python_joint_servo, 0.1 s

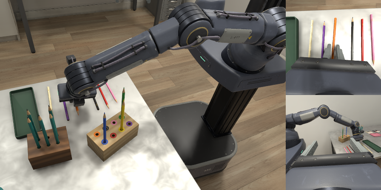R joints 23 34 1 107 62 81 34, 437 -127 256, 8 99 -7, 100 -8 2, 110. L joints 1 81 -14 33 27 64 77, 699 113 16, 8 -50 -86, -100 -4 -7, 16. Torso joints 538. Camera 711 698 628, -29 -64 -71, -94 31 11
right.servo_j([0.400, 0.596, 0.022, 1.876, 1.079, 1.406, 0.597])
right.gripper.move(0.110)
left.servo_j([0.014, 1.406, -0.239, 0.582, 0.463, 1.120, 1.336])
left.gripper.move(0.016)
torso.move(0.538)

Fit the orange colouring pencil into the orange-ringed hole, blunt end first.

right.servo_j([0.400, 0.596, 0.022, 1.875, 1.079, 1.406, 0.598])
left.servo_j([0.009, 1.407, -0.245, 0.582, 0.461, 1.118, 1.350])
left.gripper.move(0.000)
